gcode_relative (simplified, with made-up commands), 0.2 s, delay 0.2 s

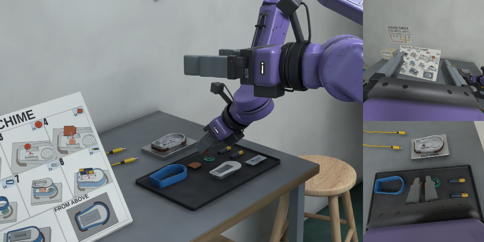R 548 -172 61, 60 -37 -71, -52 -85 1, 14. L 472 325 426, 92 -39 -8, -40 -90 -17, 94. Base. Camera 375 1195 684, 15 -91 -37, -99 -15 -4

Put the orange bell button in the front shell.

T1 G91 G1 X32.7 Y-25.0 Z-0.8 A0.0 B0.2 C-1.8 S9.7
